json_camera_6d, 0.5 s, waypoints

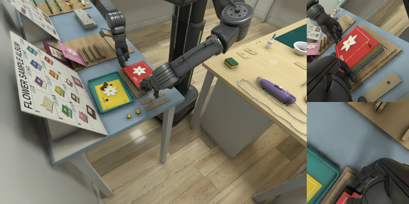R -148 -187 836, 33 94 -4, -24 12 96, 17, tips 12 24 104, 20 54 105, 6 55 105, -8 34 55, -18 33 48. L -6 -40 728, -1 64 77, 55 65 -53, 17, tips 14 -18 91, 14 -60 91, 6 -37 62, -8 -34 56, -18 -33 50. Base. Camera 1368, 1 -64 -77
{"right": {"position": [-0.148, -0.187, 0.836], "rotation": [-0.914, 0.305, -0.268, -0.242, 0.120, 0.963], "gripper": 0.017, "thumb": [0.012, 0.024, 0.104], "index": [0.020, 0.054, 0.105], "middle": [0.006, 0.055, 0.105], "ring": [-0.008, 0.034, 0.055], "little": [-0.018, 0.033, 0.048]}, "left": {"position": [-0.006, -0.040, 0.728], "rotation": [0.832, -0.424, 0.357, 0.554, 0.645, -0.525], "gripper": 0.017, "thumb": [0.014, -0.018, 0.091], "index": [0.014, -0.060, 0.091], "middle": [0.006, -0.037, 0.062], "ring": [-0.008, -0.034, 0.056], "little": [-0.018, -0.033, 0.050]}, "base": [0.000, 0.000, 0.000]}

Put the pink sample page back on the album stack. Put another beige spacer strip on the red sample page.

{"right": {"position": [-0.295, -0.255, 0.831], "rotation": [-0.874, 0.349, -0.339, -0.126, 0.510, 0.851], "gripper": 0.017, "thumb": [0.012, 0.025, 0.104], "index": [0.020, 0.054, 0.105], "middle": [0.006, 0.055, 0.105], "ring": [-0.008, 0.034, 0.055], "little": [-0.018, 0.033, 0.049]}, "left": {"position": [-0.007, -0.040, 0.728], "rotation": [0.832, -0.424, 0.357, 0.554, 0.645, -0.526], "gripper": 0.017, "thumb": [0.014, -0.018, 0.091], "index": [0.014, -0.060, 0.091], "middle": [0.006, -0.037, 0.062], "ring": [-0.008, -0.034, 0.055], "little": [-0.018, -0.033, 0.049]}, "base": [0.000, 0.000, 0.000]}
